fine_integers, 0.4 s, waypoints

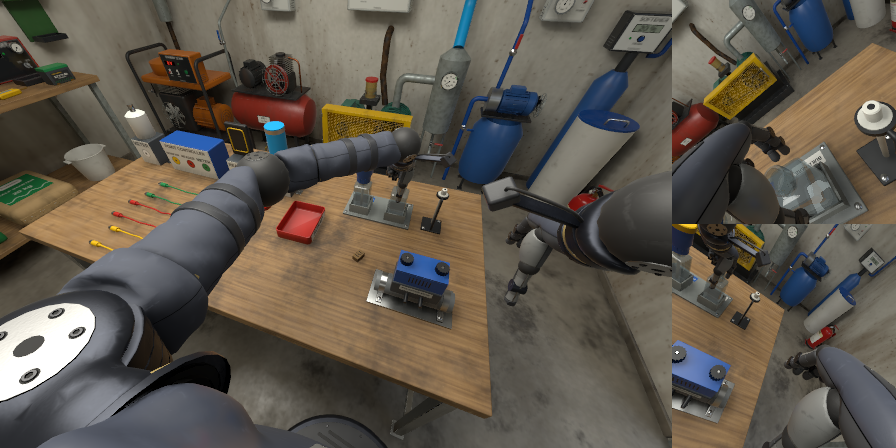R 445 -95 262, 0 0 -100, 100 0 0, 96, tips 15 -12 123, 21 106 124, 4 106 125, -13 107 122, -28 104 102. L 739 151 108, -2 0 -100, -99 -15 2, 64, tips 15 -7 124, 24 -87 126, 6 -86 125, -10 -41 65, -22 -39 59. Base. Camera 121 38 585, 61 33 -72, 47 -88 0
44508,-9536,26197,-22213,-22213,10,9600,1494,-1202,12307,2112,10564,12424,394,10632,12533,-1255,10667,12163,-2815,10435,10223,73882,15120,10816,23787,-20403,-239,6416,1513,-721,12435,2366,-8656,12589,619,-8619,12532,-972,-4096,6460,-2158,-3922,5930,0,0,0

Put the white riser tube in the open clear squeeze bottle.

44491,-9535,26200,-22216,-22214,6,9600,1492,-1200,12307,2112,10562,12425,393,10631,12533,-1256,10666,12164,-2815,10434,10224,75003,3558,18010,24044,-20125,-45,6460,1523,-748,12437,2362,-8740,12577,613,-8664,12528,-972,-4001,6546,-2088,-3896,5946,0,0,0
